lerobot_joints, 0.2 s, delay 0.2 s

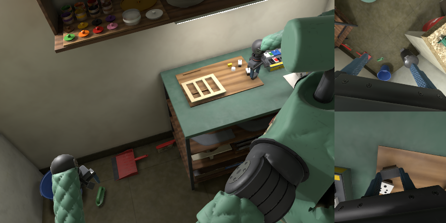R joints 18 86 -53 102 77 -56 29, 521 -690 886, 1 0 -100, 19 98 0, 45. L joints 28 68 -30 113 72 -97 32, 649 498 1094, 0 0 -100, 0 100 0, 110. Torso joints 886. Base. Camera 16 539 2076, 49 -43 -76, -76 -64 -12
{"right_j1.pos": 17.9, "right_j2.pos": 86.4, "right_j3.pos": -53.4, "right_j4.pos": 102.0, "right_j5.pos": 77.0, "right_j6.pos": -55.7, "right_j7.pos": 29.0, "right_grip.pos": 41, "left_j1.pos": 28.2, "left_j2.pos": 67.8, "left_j3.pos": -30.3, "left_j4.pos": 112.6, "left_j5.pos": 71.8, "left_j6.pos": -97.0, "left_j7.pos": 32.3, "left_grip.pos": 100, "t1.pos": 886.0, "forward.pos": 0.0, "left.pos": 0.0, "turn_left.pos": 0.0}

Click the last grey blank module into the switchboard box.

{"right_j1.pos": 17.9, "right_j2.pos": 92.6, "right_j3.pos": -52.7, "right_j4.pos": 99.7, "right_j5.pos": 85.8, "right_j6.pos": -54.5, "right_j7.pos": 2.1, "right_grip.pos": 32, "left_j1.pos": 28.2, "left_j2.pos": 67.7, "left_j3.pos": -30.3, "left_j4.pos": 112.5, "left_j5.pos": 71.7, "left_j6.pos": -97.0, "left_j7.pos": 32.3, "left_grip.pos": 100, "t1.pos": 885.9, "forward.pos": 0.0, "left.pos": 0.0, "turn_left.pos": 0.0}
